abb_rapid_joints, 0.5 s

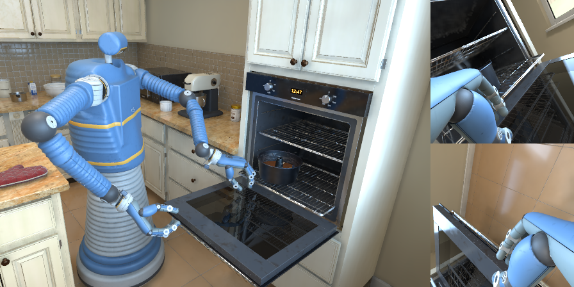R joints 82 88 32 117 -57 37 102, 486 -534 800, 90 44 -5, 16 -42 -90, 30, tips 27 47 198, 37 103 199, 8 103 199, -22 103 194. L joints 77 -13 60 58 26 67 -65, 817 -192 806, 40 1 -92, -91 -13 -40, 30, tips 27 -47 198, 37 -103 200, 7 -102 199, -22 -104 194. Torso joints 322. Camera 720 -1713 1625, -5 93 -35, 100 7 4
T_ROB_R: MoveAbsJ [82.3,88.4,32.1,117.2,-57.2,37.0,102.1], vmax, fine, tool0;
T_ROB_R: g_MoveTo 30.4;
T_ROB_R: Set_thumb [26.8,46.7,197.7];
T_ROB_R: Set_index [37.3,103.0,199.5];
T_ROB_R: Set_middle [7.5,103.0,199.5];
T_ROB_R: Set_ring [-21.8,103.5,193.7];
T_ROB_L: MoveAbsJ [77.4,-13.3,60.5,58.0,25.6,67.5,-65.2], vmax, fine, tool0;
T_ROB_L: g_MoveTo 30.2;
T_ROB_L: Set_thumb [26.6,-46.5,197.7];
T_ROB_L: Set_index [37.1,-102.9,199.6];
T_ROB_L: Set_middle [7.2,-102.4,199.3];
T_ROB_L: Set_ring [-22.3,-104.0,194.3];
Set_torso [322.3];

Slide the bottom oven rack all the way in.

T_ROB_R: MoveAbsJ [64.8,70.7,34.8,105.6,-57.5,48.0,129.2], vmax, fine, tool0;
T_ROB_R: g_MoveTo 30.8;
T_ROB_R: Set_thumb [26.8,47.1,197.6];
T_ROB_R: Set_index [36.8,103.3,199.5];
T_ROB_R: Set_middle [7.5,103.5,199.5];
T_ROB_R: Set_ring [-21.7,103.2,193.4];
T_ROB_L: MoveAbsJ [77.8,-7.3,60.5,52.5,25.1,56.9,-68.3], vmax, fine, tool0;
T_ROB_L: g_MoveTo 30.6;
T_ROB_L: Set_thumb [27.1,-45.9,198.3];
T_ROB_L: Set_index [37.8,-102.8,199.3];
T_ROB_L: Set_middle [7.2,-102.1,199.3];
T_ROB_L: Set_ring [-22.6,-105.9,194.8];
